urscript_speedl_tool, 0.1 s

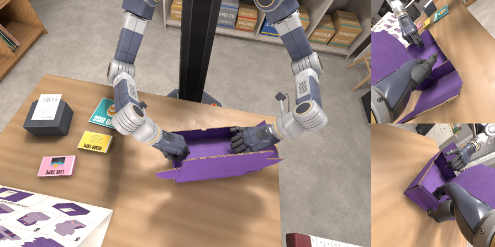R -5 670 257, 5 96 -27, 99 -1 14, 20, tips 16 33 123, 24 70 125, 6 68 125, -9 41 63, -22 39 57. L 252 664 299, -2 100 -1, 99 2 13, 0, tips 64 -96 80, 22 -68 98, 5 -70 103, -13 -65 98, -30 -58 85. Base. Camera 1475, 5 86 50, 100 -5 0

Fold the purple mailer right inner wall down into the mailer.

speedl(in_tool([0.000, 0.000, 0.000, -0.10, -0.01, 0.01]), a=5) # right
rq_move(243) # right
set_thumb([0.001, 0.012, 0.001]) # right
set_index([-0.003, -0.012, 0.004]) # right
set_middle([0.002, -0.014, 0.002]) # right
set_ring([-0.005, 0.002, -0.010]) # right
set_little([0.000, 0.000, 0.000]) # right
speedl(in_tool([0.000, 0.000, 0.000, 0.00, 0.00, 0.00]), a=5) # left
rq_move(255) # left
set_thumb([0.000, 0.000, 0.000]) # left
set_index([0.000, 0.000, 0.000]) # left
set_middle([0.000, 0.000, 0.000]) # left
set_ring([0.000, 0.000, 0.000]) # left
set_little([0.000, 0.000, 0.000]) # left
set_base([0.000, 0.000, 0.00])
